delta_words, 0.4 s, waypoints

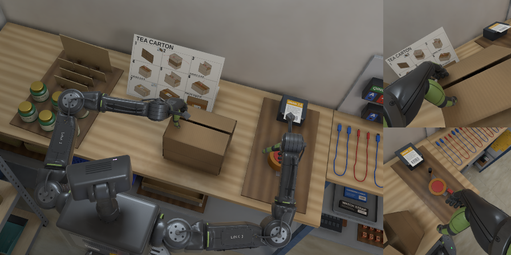R 405 1325 704, -49 84 25, 87 48 8, 64, tips 15 7 124, 21 86 125, 4 87 125, -13 87 121, -28 89 109. L 52 1357 869, 24 97 -3, -31 5 -95, 62, tips 15 -9 124, 21 -86 125, 5 -88 125, -13 -91 122, -27 -86 109. Base. Camera 1582, 6 85 52, 100 -7 0

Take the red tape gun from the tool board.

R right 74 down 59 near 5 tipnear 11 cw 4 tipright 18 close 1t500500500i500500500m500501500r500500500l500501500 L down 25 tipaway 0 open 6t500504500i500497500m499498500r500500500l500492499 B500500500
